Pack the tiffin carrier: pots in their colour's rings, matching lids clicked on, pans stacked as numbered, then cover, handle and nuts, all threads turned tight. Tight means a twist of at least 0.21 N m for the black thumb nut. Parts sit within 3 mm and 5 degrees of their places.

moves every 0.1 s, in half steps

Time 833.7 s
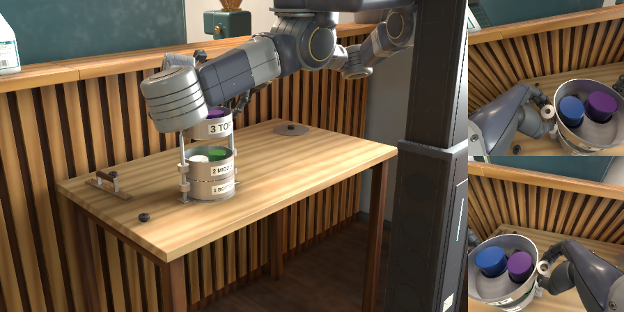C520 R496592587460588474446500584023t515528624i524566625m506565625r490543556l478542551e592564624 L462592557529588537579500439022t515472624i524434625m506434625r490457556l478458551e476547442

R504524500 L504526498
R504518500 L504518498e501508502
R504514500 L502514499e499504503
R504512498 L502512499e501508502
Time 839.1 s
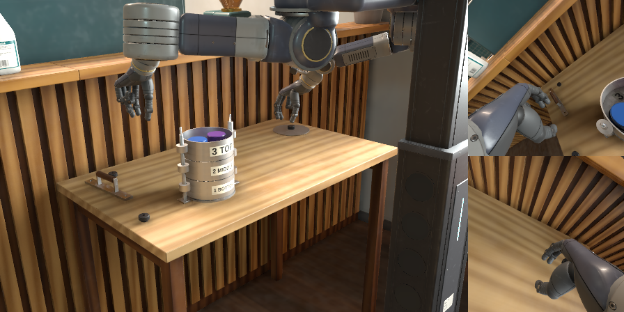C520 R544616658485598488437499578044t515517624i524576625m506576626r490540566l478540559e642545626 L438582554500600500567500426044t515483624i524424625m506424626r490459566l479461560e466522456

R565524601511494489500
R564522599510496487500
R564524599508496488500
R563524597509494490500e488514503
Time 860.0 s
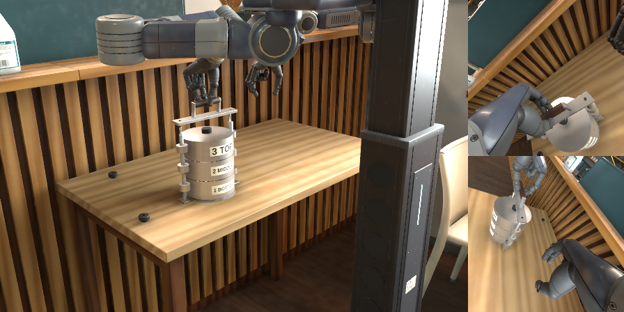C520 R522584618500600501400500497044t515517624i523576625m506576625r490540566l479539560e621528648 L479579572500600500567500426012t515469624i523442625m506442625r490457556l478458551e445528492

L497498503490496491500e496490506
L497500503490496491500
L498504501
L500506500499500498500
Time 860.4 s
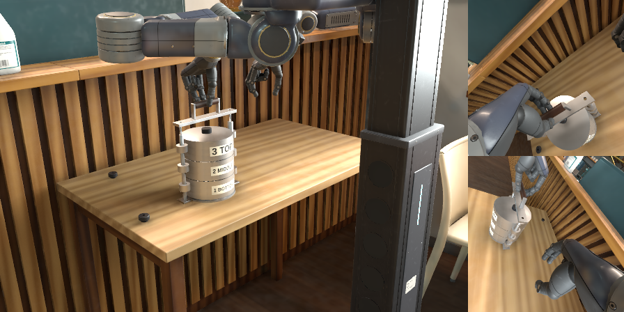C520 R522584618500600501400500497044t515517624i523576625m506576625r490540566l479539560e621528648 L479579572505600495568493427012t515469624i523442626m506442625r489457556l478458551e444527494

L499504503
hold
L504500498
L507500495
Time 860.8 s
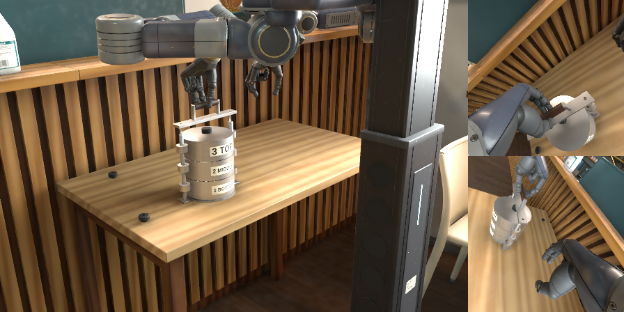C520 R522584618500600501400500497044t515517624i523576625m506576625r490540566l479539560e621528648 L478580573505600495568493427012t515469624i523442626m506442625r489457556l478458551e444528494

L506500493
hold
L499498498
L498500501
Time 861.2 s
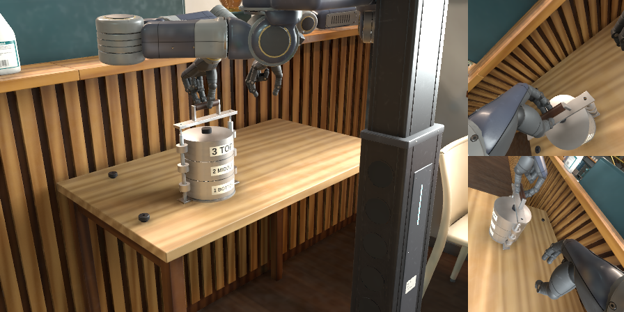C520 R522584618500600501400500497044t515517624i523576625m506576625r490540566l479539560e621528648 L479580572505600495568493427012t515469624i523442626m506442625r489457556l478458551e444528494

L496500502
L498500501
L501500497
L504500494
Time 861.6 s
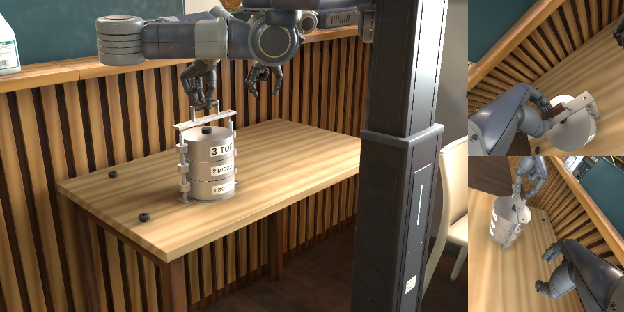C520 R522584618500600501400500497044t515517624i523576625m506576625r490540566l479539560e621528648 L478581572505600495568493427012t515469624i523442626m506442625r489457556l478458551e444529493

L508498493
L507498495
L503500501
L499502503
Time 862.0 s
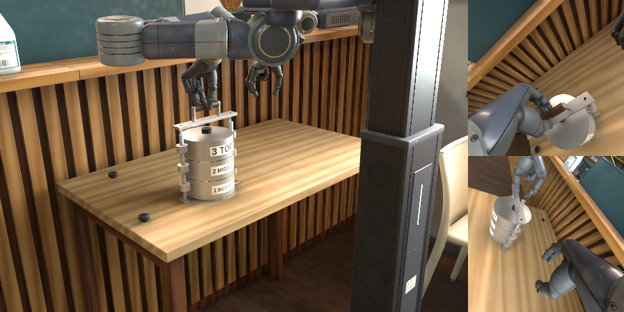C520 R522584618500600501400500497044t515517624i523576625m506576625r490540566l479539560e621528648 L479581572505600495568493427012t515469624i523442626m506442625r489457556l478458551e444529493

L501504502
L502504499
hold
hold
hold
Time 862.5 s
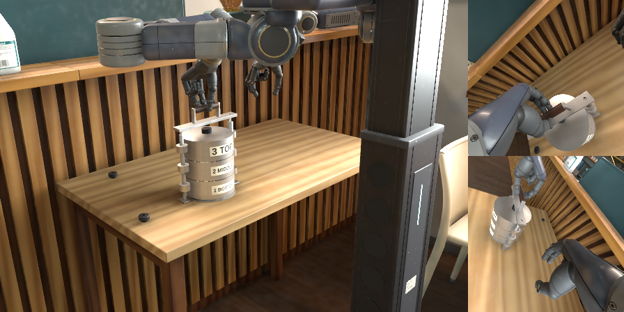C520 R522584618500600501400500497044t515517624i523576625m506576625r490540566l479539560e621528648 L479582572505600495568493427012t515469624i523442626m506442625r489457556l478458551e444530494

L501502497
L501506497
L502510499
L502510499
